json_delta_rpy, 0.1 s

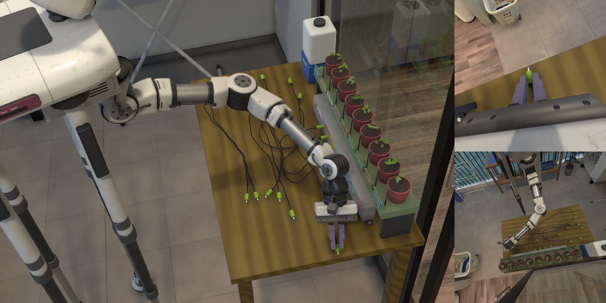R 616 -544 16, -27 -50 -82, -88 47 1, 12. Base. Camera 37 -1233 1335, 27 64 -72, 88 -47 -10

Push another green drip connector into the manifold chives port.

{"arm": {"position": {"x": 0.0, "y": -0.5, "z": 6.7}, "rotation": {"roll": -0.2, "pitch": -0.1, "yaw": 0.6}, "grip": 0.00}}
